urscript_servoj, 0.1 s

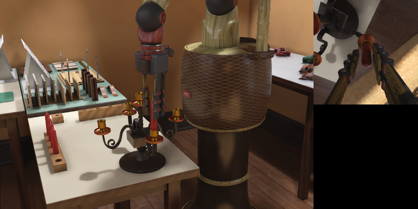R joints -35 23 35 84 -1 39 11, 518 334 1007, 0 -2 -100, -42 91 -2, 30. Torso joints 365. Base. Camera 958 1289 1378, -41 -86 -32, -90 44 -3
servoj([-0.6073, 0.3991, 0.6066, 1.4680, -0.0246, 0.6737, 0.1921])
rq_move(196)
set_torso([0.365])
set_base([0.000, 0.000, 0.0000])

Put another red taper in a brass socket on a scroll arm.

servoj([-0.6061, 0.3390, 0.5750, 1.4870, -0.0224, 0.7465, 0.1882])
